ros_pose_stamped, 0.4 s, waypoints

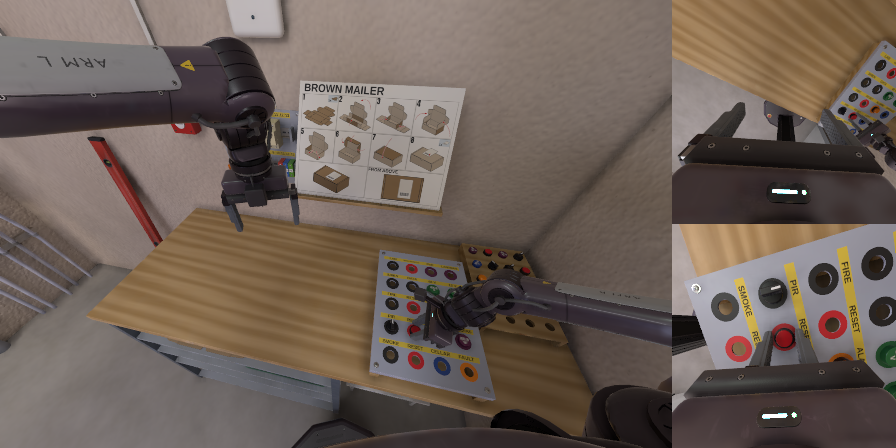R 344 -285 80, 18 29 -94, 85 -53 0, 32. L 513 65 400, 0 0 -100, 0 -100 0, 110. Base. Camera 137 -17 734, 71 -13 -69, -18 -98 0
right_pose: {position: {x: 0.3440, y: -0.2847, z: 0.0797}, orientation: {x: -0.861, y: -0.478, z: -0.153, w: 0.084}}
right_gripper: {position: 0.0316}
left_pose: {position: {x: 0.5134, y: 0.0652, z: 0.4003}, orientation: {x: -1.000, y: 0.000, z: 0.001, w: 0.001}}
left_gripper: {position: 0.1100}
base: {forward: 0.0000, left: 0.0000, turn_left: 0.000}

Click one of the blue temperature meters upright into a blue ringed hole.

right_pose: {position: {x: 0.3435, y: -0.2850, z: 0.0828}, orientation: {x: -0.861, y: -0.478, z: -0.152, w: 0.084}}
right_gripper: {position: 0.0404}
left_pose: {position: {x: 0.5131, y: 0.0654, z: 0.4004}, orientation: {x: -1.000, y: 0.000, z: 0.001, w: 0.001}}
base: {forward: -0.0001, left: 0.0000, turn_left: 0.000}
